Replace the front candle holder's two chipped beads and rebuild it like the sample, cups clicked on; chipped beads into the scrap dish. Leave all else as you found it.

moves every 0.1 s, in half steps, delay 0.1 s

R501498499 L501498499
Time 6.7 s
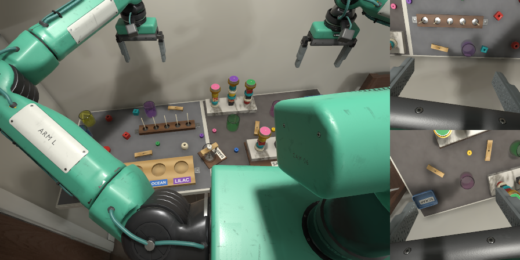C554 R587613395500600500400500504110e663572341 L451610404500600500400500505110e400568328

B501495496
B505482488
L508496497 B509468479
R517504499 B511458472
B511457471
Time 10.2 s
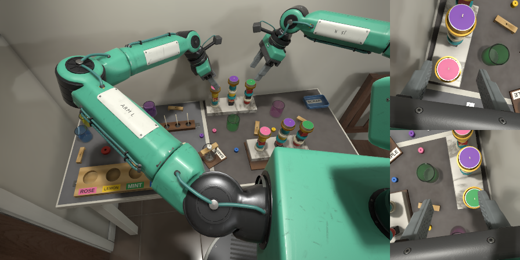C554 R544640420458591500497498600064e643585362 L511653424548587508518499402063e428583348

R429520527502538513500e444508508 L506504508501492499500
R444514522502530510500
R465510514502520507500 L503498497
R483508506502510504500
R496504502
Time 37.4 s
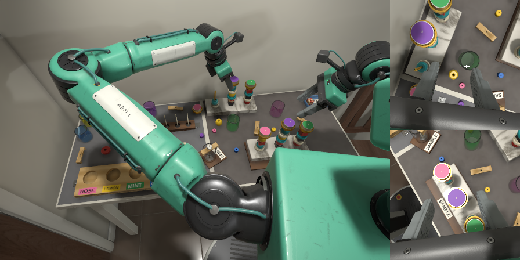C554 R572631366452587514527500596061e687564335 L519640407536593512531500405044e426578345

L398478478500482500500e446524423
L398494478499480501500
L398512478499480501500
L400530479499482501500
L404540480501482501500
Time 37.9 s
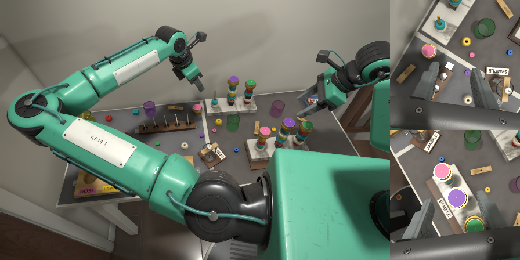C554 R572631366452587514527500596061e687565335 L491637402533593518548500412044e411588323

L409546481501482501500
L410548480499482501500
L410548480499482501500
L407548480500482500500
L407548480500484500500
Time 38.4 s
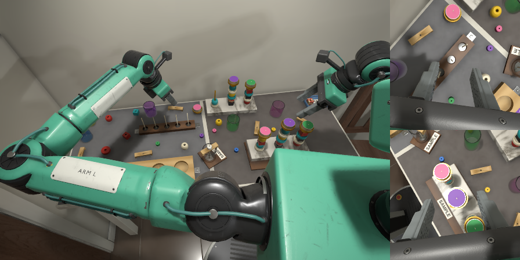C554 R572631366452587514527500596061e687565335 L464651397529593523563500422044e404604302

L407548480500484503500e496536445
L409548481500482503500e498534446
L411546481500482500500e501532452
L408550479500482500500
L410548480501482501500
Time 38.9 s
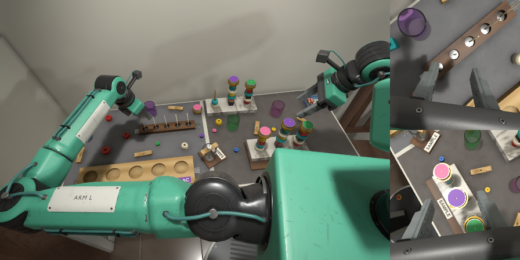C554 R572631366452587513527500596061e687564335 L438665391525593528575499434044e403614286

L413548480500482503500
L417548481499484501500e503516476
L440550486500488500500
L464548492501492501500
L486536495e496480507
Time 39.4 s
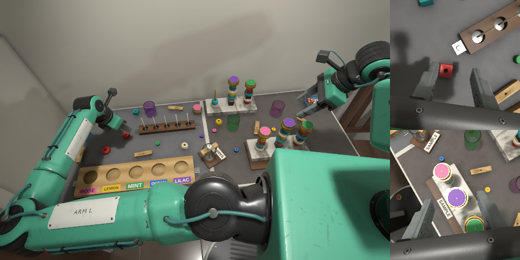C554 R572631366452587513527500596061e687565335 L415680387521593531584499446044e403619277

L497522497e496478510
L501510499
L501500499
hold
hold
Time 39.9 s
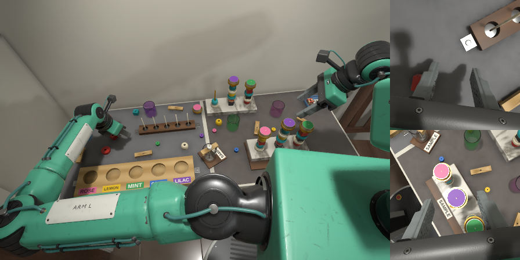C554 R572631366452587514527500596061e687564335 L413686386520593532585500447044e403616278

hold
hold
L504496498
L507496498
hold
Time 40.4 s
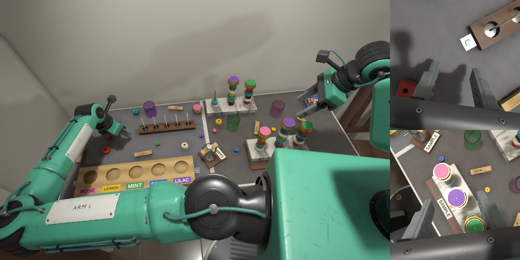C554 R572631366452587513527500596061e687564335 L413686386520593532585500447044e403616278

hold
hold
L487498499500504500500
L469498499500508500500
L448498498500512500500
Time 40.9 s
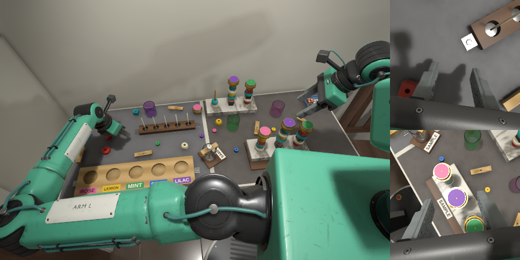C554 R572631366452587514527500596061e687564335 L412686386520593531584500445044e403616278

L433496499500516500500
L435496500500516500500
L449498499500512500500
L466498499501508501500
L480496498
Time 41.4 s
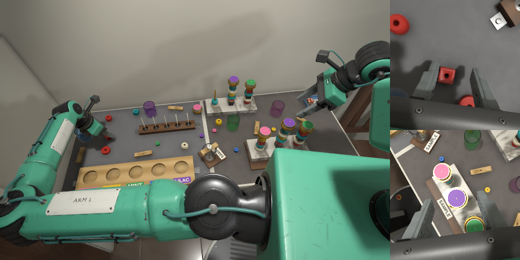C554 R572631366452587514527500596061e687564335 L396686387525593529576500435044e403614282

L491496498499502501500
hold
L501498499500500500500
hold
L501498499
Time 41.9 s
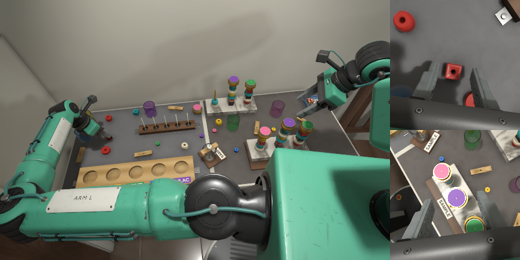C554 R572631366452587514527500596061e687564335 L394686387525593528575500434044e402613283

L501508499e499488510
L500518497500502500500e498482517
L500524497e498482520
L500528497e499484518
L501522499e499486518
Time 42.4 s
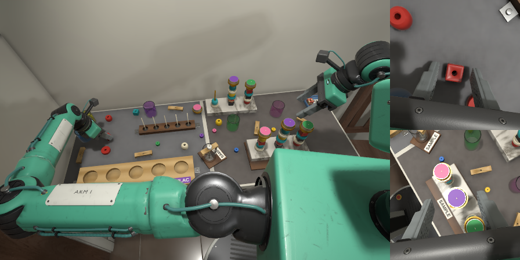C554 R572631366452587513527500596061e687565335 L393691387525593528574500433044e402611286

L503514497e499490516
L503506497e500494508
hold
hold
L500498497500502500466
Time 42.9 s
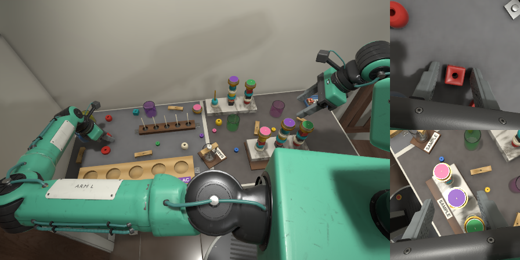C554 R572631366452587514527500596061e687564335 L394694387525593528574500433044e402609288

hold
hold
L503496497
hold
hold
L501480499
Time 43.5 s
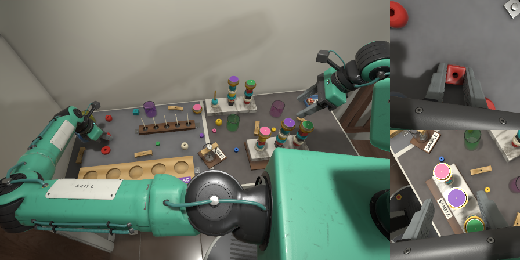C554 R572631366452587513527500596061e687564335 L393694387526593527574500433023e402609288

L501460499
L506436500
L513420501
L527418506
L543424512500504500500
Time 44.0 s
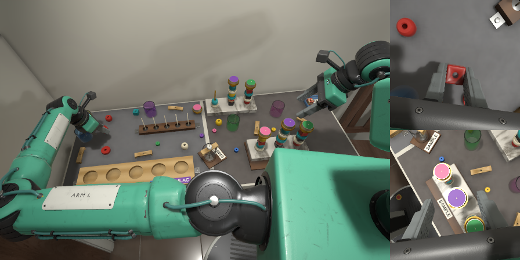C554 R572631366452587514527500596061e687564335 L395679387525593528574500433023e402609284

L567438521500514500500
L586454527500520500500
L598472530500522500500e502496537
L600484529501520499500
L600488529501518499500
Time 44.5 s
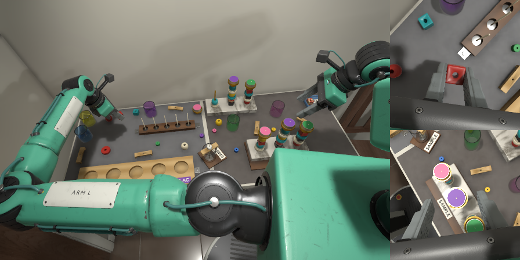C554 R572631367452587513527500596061e687564335 L416667395529593523563500422023e402608288

L603492529500520500500
L602492531500520500500
L602490531501520499500
L600490529501518499500
L602490531500518500500
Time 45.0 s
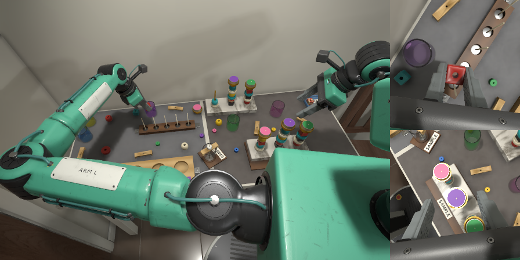C554 R572631367452587513527500596061e687564335 L444665404533593518547500412023e404603303

L602490531500520500500
L602490531500520500500
L600490529500520500500e532474578
L600490529501520499500e536474579
L599488531501518499500e540480577
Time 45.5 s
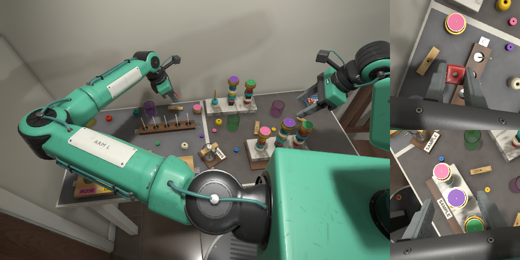C554 R572631367452587514527500596061e687564335 L472663413535593511530500405023e410598323

L600490529500518500500e548482581
L599492528500518500500e553482581
L595492527500518500500
L579492523500516500500
L565492518501512499500
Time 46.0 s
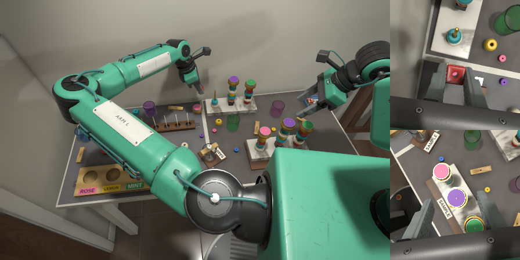C554 R572631367452587514527500596061e687564335 L498661422537593504513499401023e423593344

L544494511501508499500
L526496505
hold
hold
L501496499
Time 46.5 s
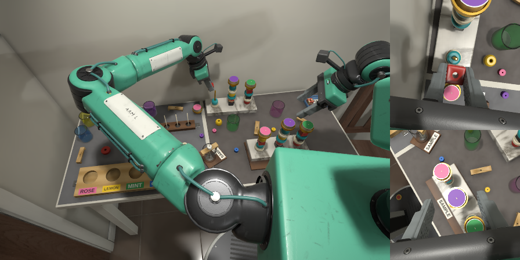C554 R572631366452587514527500596061e686564335 L507661425538593503508500400023e429592352

L501496499500502500500
hold
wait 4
L501498496
hold
L500498497
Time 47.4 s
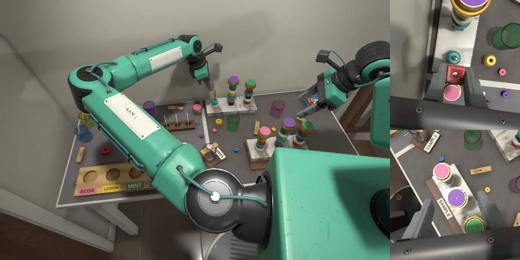C554 R572631366452587514527500596061e687564335 L507661425538593502507500400023e429592352

hold
hold
L513500498
L525502499
L525508499501500501500
L520514499
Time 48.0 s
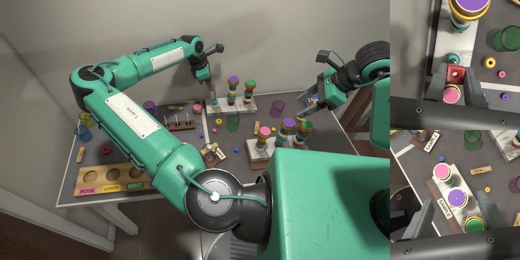C554 R572631366452587514527500596061e687564335 L509661425538593502507500400023e430592353

L511516497e512498511
L503520497
L501534499
L501548499
L500548497
